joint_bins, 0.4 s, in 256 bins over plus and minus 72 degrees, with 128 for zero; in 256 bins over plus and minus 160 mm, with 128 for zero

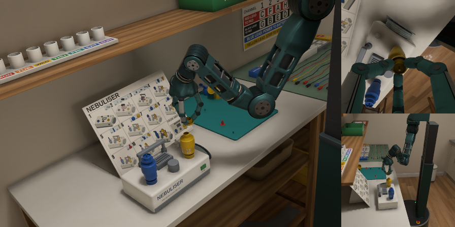R joints -64 22 120 -33 -110 -150, 303 329 225, 1 0 -100, -97 -23 0, 22, tips 0 -17 152, 19 11 152, -17 10 152. Torso joints 761. Base. Camera -641 886 827, 78 -41 -47, -52 -84 -13

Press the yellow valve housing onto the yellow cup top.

124 127 123 129 133 131 12 128 128 128 128 129 129 128 128 128 128 128 128 128
